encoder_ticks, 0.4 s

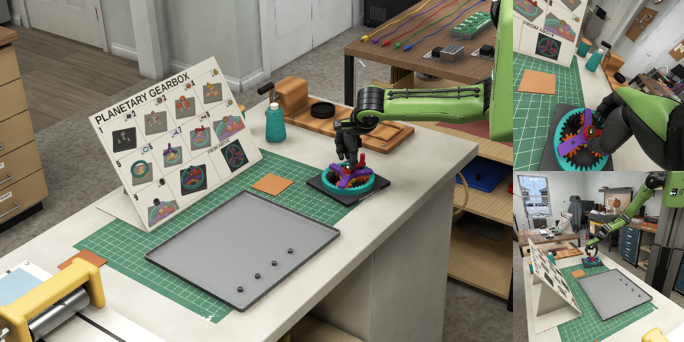R joints -4 34 92 -72 69, 424 -457 76, 0 0 -100, 47 -88 0, 36, tips 15 21 124, 24 72 125, 7 72 125, -10 40 66. Torso joints 907. Base. Camera 203 1201 1060, 23 -83 -52, -97 -23 -6
2001,2438,3093,1231,2836,36,15,21,124,24,72,125,7,72,125,-10,40,66,907,0,0,2048

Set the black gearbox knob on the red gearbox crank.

2004,2440,3104,1210,2846,37,15,20,124,24,72,125,7,72,125,-10,40,66,907,0,0,2048
